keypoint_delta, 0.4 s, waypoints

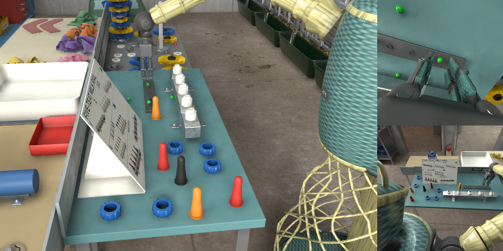R -177 643 1584, 1 100 0, -14 0 99, 34. Base. Camera 717, 1 50 87, 100 -2 0

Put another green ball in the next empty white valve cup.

R503535501 B500500500
